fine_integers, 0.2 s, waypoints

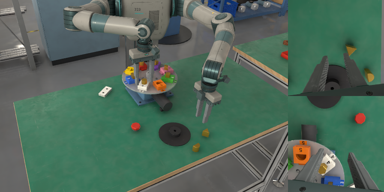R 636 -80 1019, 0 0 -100, 27 -96 0, 59. L 792 175 903, -1 0 -100, 93 37 -1, 37. Base. Camera 1647 -221 1717, -78 11 -61, 13 99 2
63645,-7977,101916,-31106,-4287,7,5897,79186,17460,90303,-17643,-25953,119,3746,0,0,0

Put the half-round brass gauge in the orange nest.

63554,-7894,101998,-31108,-4290,16,5897,79102,17522,90375,-17642,-25950,114,3746,1709,-736,21
